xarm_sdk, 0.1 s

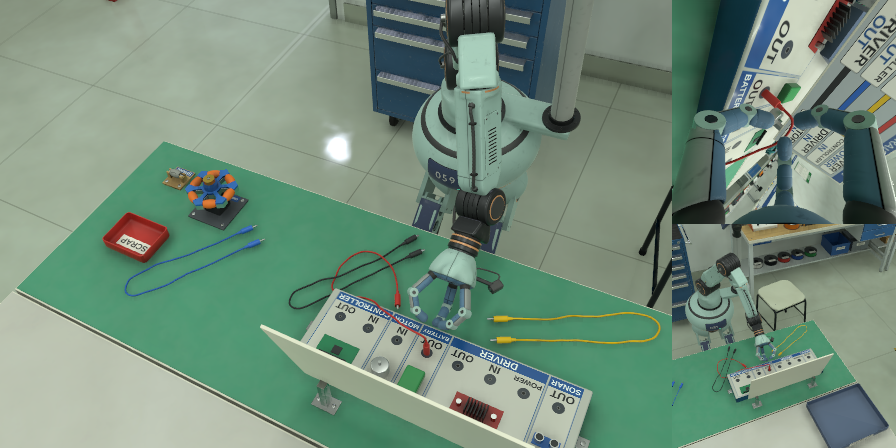R 561 166 101, 85 -1 -52, 52 1 85, 27, tips 0 -21 133, 17 10 132, -20 12 132. Base. Camera 1199 421 1191, -54 -38 -75, -48 87 -9
arm.set_servo_cartesian([560.6, 165.6, 101.4, 121.3, 0.7, 89.5])
arm.set_gripper_position(160)
arm.move_thumb(0.0, -20.5, 132.6)
arm.move_index(17.4, 10.4, 132.2)
arm.move_middle(-19.8, 12.4, 132.4)
base.move(0.0, 0.0, 0.0)

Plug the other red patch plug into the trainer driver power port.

arm.set_servo_cartesian([553.3, 165.3, 105.0, 121.4, 0.8, 89.4])
arm.set_gripper_position(145)
arm.move_thumb(0.0, -20.8, 132.8)
arm.move_index(17.2, 10.4, 132.1)
arm.move_middle(-17.4, 9.9, 132.5)
